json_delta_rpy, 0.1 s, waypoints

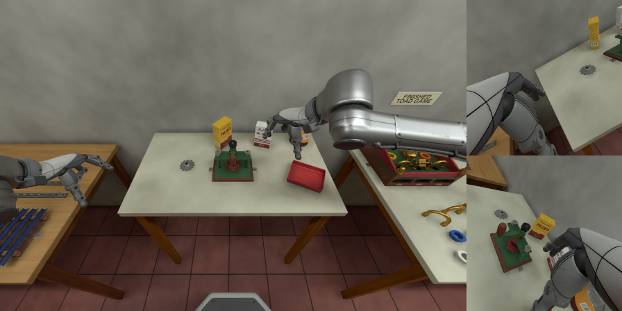R 542 -146 967, 0 0 -100, 82 58 0, 104, tips 9 -10 133, 26 112 135, 7 113 135, -11 43 71. L 446 405 898, 3 -19 -98, -100 3 -4, 104, tips 9 10 133, 26 -112 135, 7 -113 135, -11 -44 72. Base. Head 0 46. Camera 134 1 1342, 69 0 -72, 0 -100 0

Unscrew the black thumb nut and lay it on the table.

{"right": {"position": {"x": 0.1, "y": -0.1, "z": 0.6}, "rotation": {"roll": 0.0, "pitch": -0.3, "yaw": 0.0}, "thumb": {"thumb_x": 0.0, "thumb_y": 0.2, "thumb_z": 0.1}, "index": {"index_x": -0.9, "index_y": 0.0, "index_z": 0.0}, "middle": {"middle_x": 0.0, "middle_y": -0.1, "middle_z": 0.0}, "ring": {"ring_x": 0.0, "ring_y": 0.0, "ring_z": -0.1}}, "left": {"position": {"x": 37.5, "y": -63.9, "z": 2.4}, "rotation": {"roll": -3.5, "pitch": -0.8, "yaw": -6.1}, "thumb": {"thumb_x": 0.0, "thumb_y": -0.1, "thumb_z": 0.1}, "index": {"index_x": 0.1, "index_y": 0.0, "index_z": 0.0}, "ring": {"ring_x": -0.1, "ring_y": -0.1, "ring_z": 0.4}}, "base": {"forward": -0.2, "left": 0.6, "turn_left": 0.0}, "head": {"pan": 0.3, "tilt": 0.0}}
